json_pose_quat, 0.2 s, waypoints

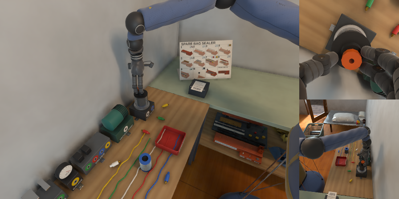R 888 -28 201, 0 0 -100, -50 86 1, 37, tips 0 -30 176, 15 29 178, -15 29 178. Camera 399 528 725, 46 -61 -64, -82 -57 -5
{"arm": {"position": [0.888, -0.028, 0.201], "rotation": [0.002, 0.261, -0.965, -0.002], "gripper": 0.037, "thumb": [0.000, -0.030, 0.176], "index": [0.015, 0.029, 0.178], "middle": [-0.015, 0.029, 0.178]}}

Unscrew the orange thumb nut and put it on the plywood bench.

{"arm": {"position": [0.887, -0.028, 0.201], "rotation": [0.002, 0.054, -0.999, 0.002], "thumb": [0.000, -0.031, 0.176], "middle": [-0.015, 0.030, 0.178]}}
